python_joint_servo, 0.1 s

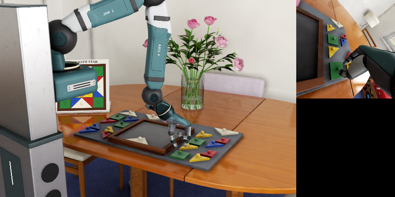R joints 36 60 126 -43 -5, 408 -239 764, -3 -4 -100, 85 -53 0, 10, tips 16 29 124, 15 65 125, 6 42 73. Torso joints 703. Base. Camera -628 -1034 1338, 70 65 -29, 68 -73 -1
arm.servo_j([0.630, 1.045, 2.208, -0.754, -0.093])
arm.gripper.move(0.010)
arm.move_thumb(0.016, 0.029, 0.124)
arm.move_index(0.015, 0.065, 0.125)
arm.move_middle(0.006, 0.042, 0.073)
torso.move(0.703)
base.move(0.000, 0.000, 0.000)

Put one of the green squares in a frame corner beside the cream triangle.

arm.servo_j([0.636, 1.055, 2.202, -0.761, -0.099])
arm.move_index(0.015, 0.064, 0.125)
arm.move_middle(0.006, 0.044, 0.074)
